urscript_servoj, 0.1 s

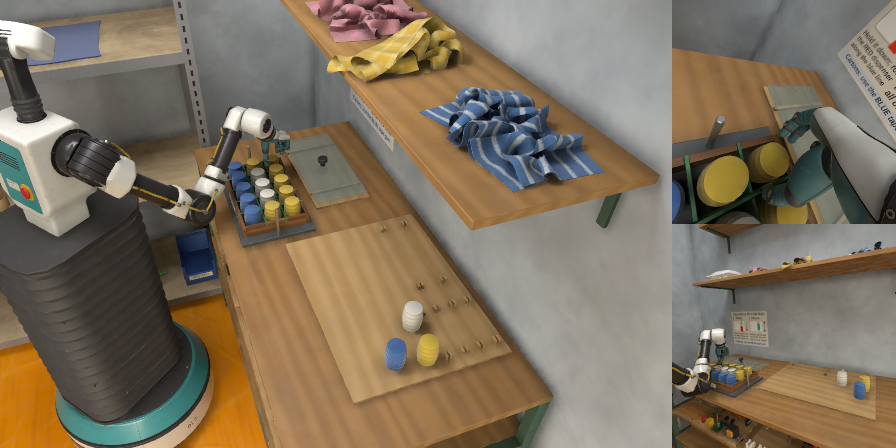R joints 38 15 98 21 -95 -1, 585 -292 88, 1 5 -100, 99 11 2, 66, tips 15 6 124, 24 87 126, 6 87 125, -10 41 64, -21 39 59. Torso joints 319. Base. Camera -614 -1285 1116, 64 40 -65, 53 -85 0
servoj([0.6572, 0.2629, 1.7162, 0.3676, -1.6525, -0.0186])
rq_move(79)
set_thumb([0.015, 0.006, 0.124])
set_index([0.024, 0.087, 0.126])
set_middle([0.006, 0.087, 0.125])
set_ring([-0.010, 0.041, 0.064])
set_little([-0.021, 0.039, 0.059])
set_torso([0.319])
set_base([0.000, 0.000, 0.0000])

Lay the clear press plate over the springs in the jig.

servoj([0.7600, 0.2859, 1.6141, 0.3725, -1.6661, -0.0258])
set_middle([0.006, 0.088, 0.125])
set_ring([-0.010, 0.041, 0.066])
set_base([0.000, 0.000, -0.0001])
